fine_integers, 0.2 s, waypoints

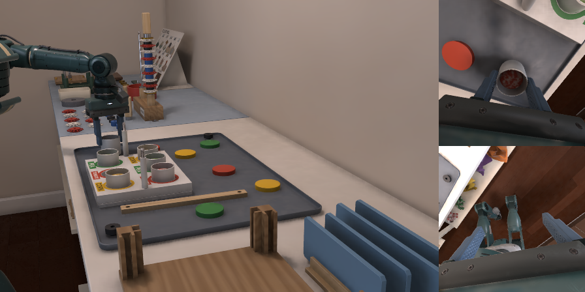R 269 -174 296, -1 0 -100, 0 -100 0, 110. L 176 536 55, 0 1 -100, -70 -71 -1, 52. Base. Camera 860 -733 448, -26 92 -29, 96 27 -2
26894,-17432,29601,-31399,13,90,11000,17579,53611,5548,-28972,11947,12,5237,0,0,0

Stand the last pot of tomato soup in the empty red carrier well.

26882,-17458,29601,-31395,12,89,11000,17579,53610,9349,-28963,11946,26,4944,-16,-11,0
